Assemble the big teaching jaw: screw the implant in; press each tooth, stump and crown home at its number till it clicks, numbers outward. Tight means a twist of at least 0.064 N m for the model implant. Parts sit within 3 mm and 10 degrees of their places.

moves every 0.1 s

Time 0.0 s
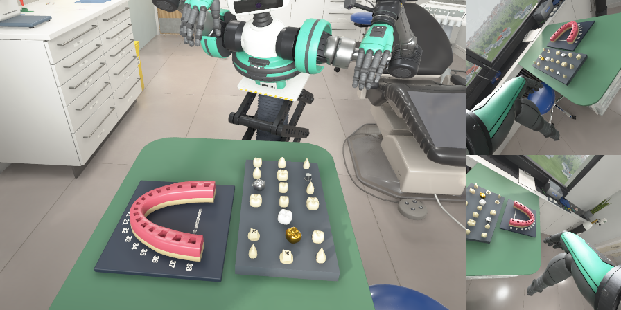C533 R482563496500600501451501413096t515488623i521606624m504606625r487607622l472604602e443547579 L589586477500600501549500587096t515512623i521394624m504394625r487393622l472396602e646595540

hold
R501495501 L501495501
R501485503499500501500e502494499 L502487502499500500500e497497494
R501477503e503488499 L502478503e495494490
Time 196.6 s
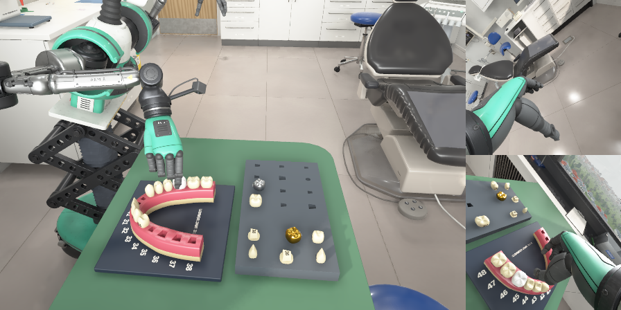C533 R467617406500600500532500405022t515521624i515573625m506543574r490540566l478539560e374567417 L475578650500600499400500500096t515512623i521394624m504394625r487393622l472396602e399592669

B493491507
B494490507
B494491506
R500500500 B495491506
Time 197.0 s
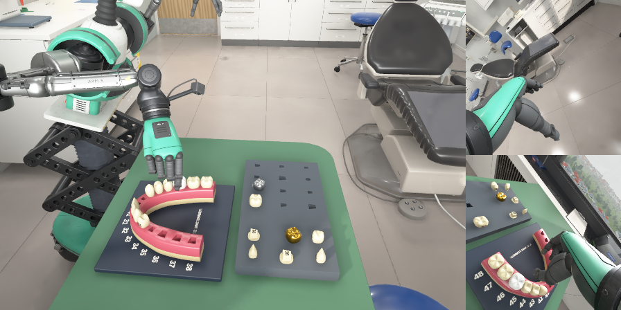C533 R467617404500600500534500406022t515521624i515573625m506543574r490540566l478539560e374567414 L471578648500600499400500498096t515512623i521394624m504394625r487393622l472396602e394592665

B494492506
B495492506
B495493505
B496493505
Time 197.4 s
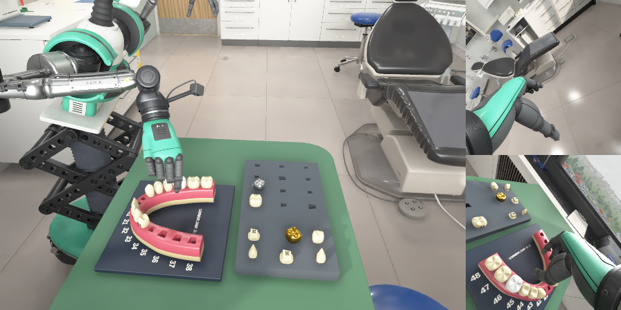C533 R467617403500600500535500406022t515521624i515573625m506543574r490540566l478539560e374567411 L467578646500600499400500496096t515512623i521394624m504394625r487393622l472396602e390592662

B496494505
B497495504
B497496503
B498496503
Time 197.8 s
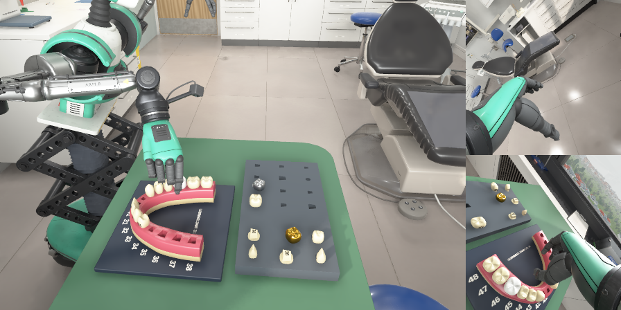C533 R468617402500600500536500407022t515521624i515573625m506543574r490540566l478539560e374567408 L464578645500600499400500495096t515512623i521394624m504394625r487393622l472396602e387592660

B498497502
hold
B499499500
hold
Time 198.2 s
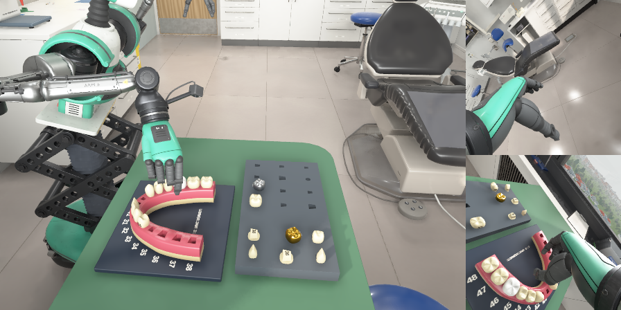C533 R468617401500600500537500407022t515521624i515573625m506543574r490540566l478539560e374567408 L463578645500600499400500495096t515512623i521394624m504394625r487393622l472396602e386592660

hold
hold
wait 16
B499499501
B492493504
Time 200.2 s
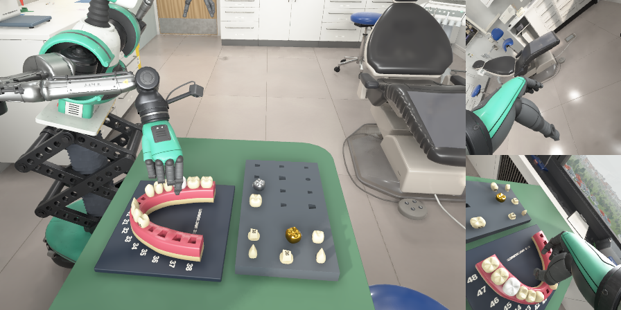C533 R468617401500600500537500407022t515521624i515573625m506543574r490540566l478539560e374567407 L463578645500600499400500494096t515512623i521394624m504394625r487393622l472396602e386592660

B483484510
B475476514
B473474516
B476478513
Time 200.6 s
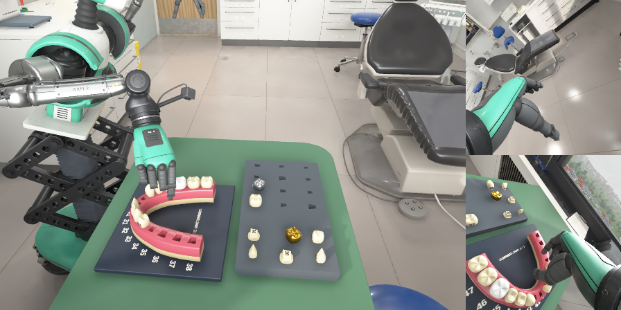C533 R464617396500600500540500408022t515521624i515573625m506543574r490540566l478539560e370567399 L450577639500600499400500491096t515512623i521394624m504394625r487393622l472396602e373592651

B485487509
B494492505
B497487509
B494475516
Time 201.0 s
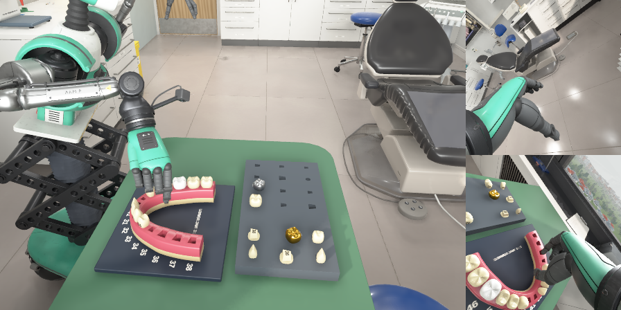C533 R463616394500600499542500409022t515521624i515573625m506543574r490540566l478539560e369567394 L445579637500600499401500489096t515512623i521394624m504394625r487393622l472396602e366592646

B491464522
B489457526
B489455528
B490459527
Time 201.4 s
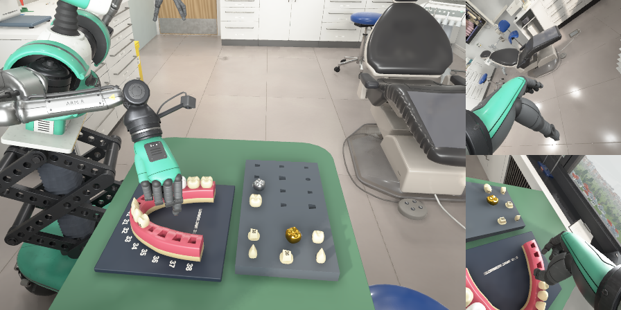C533 R469617384500600500548500413022t515521624i515573625m506543574r490540566l478539560e375567378 L433577625500600500402500482096t515512623i521394624m504394625r487393622l472396602e355592630

B492467521
B494478514
hold
hold
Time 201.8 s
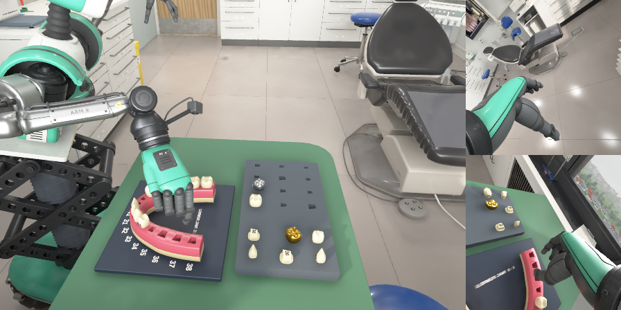C533 R474617379500600500552500415022t515521624i515573625m506543574r490540566l478539560e380567370 L427577618500600500403500477096t515512623i521394624m504394625r487393622l472396602e349592620

hold
hold
hold
hold
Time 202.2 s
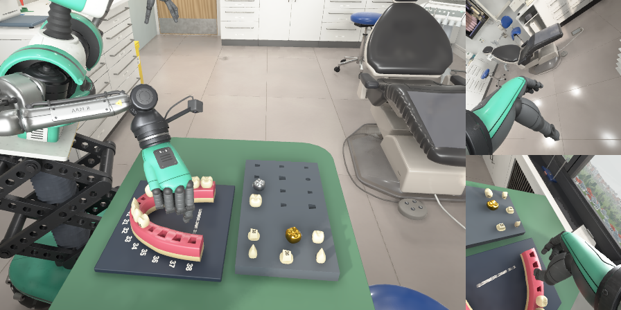C533 R474617380500600500552500415022t515521624i515573625m506543574r490540566l478539560e380567370 L427578619500600499403500477096t515512623i521394624m504394625r487393622l472396602e349592620

hold
hold
R507499501500495500500t500504500i500496500
R515500501500490500500t500504499i500497499
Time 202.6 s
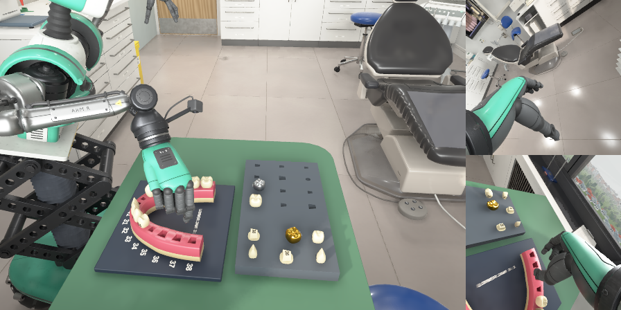C533 R474617380500600500553500415022t515521624i515573625m506543574r490540566l478539560e380567370 L427578619500600499403500477096t515512623i521394624m504394625r487393622l472396602e349592620

R523500502500486500500t501511498i501491498m500500498r500500498l501501498
R528500503500483500500t500501500i500499500m500500501r500500501l501500500
R530501503500481500500t500506499i500494499m500500499r500500499l500500499
R530502503500481499500t499496501i499502501m500500501r500500501l500500501
